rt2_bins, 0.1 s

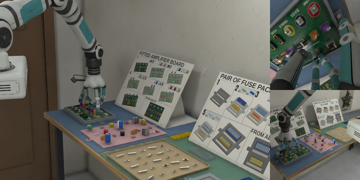R 458 493 34, 0 0 -100, 94 34 0, 6, tips 0 -2 143, 92 -30 144, 6 14 150, -6 14 149, -89 -29 145. Base. Camera 214 -1444 650, 21 94 -27, 98 -22 0

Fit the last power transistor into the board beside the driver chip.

0 128 128 128 128 128 128 246 128 128 128 128 128 128 128 128 128 128 128 128 128 128 128 128 128 128
